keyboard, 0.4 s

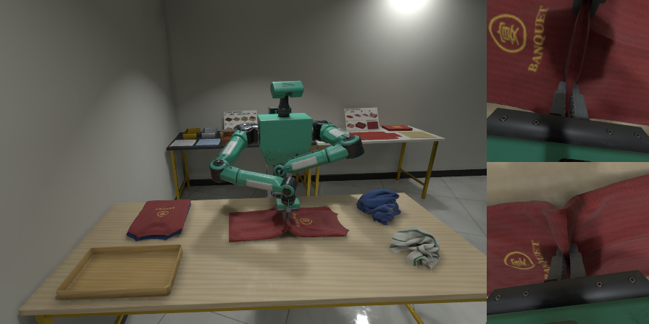R 192 731 1123, -1 98 21, -100 0 -5, 8. L 187 732 1241, 2 97 -22, -100 1 -5, 8. Base. Camera 797, -1 35 94, 100 3 0

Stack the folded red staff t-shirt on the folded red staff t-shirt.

R> r39 x3 L> r39 x3
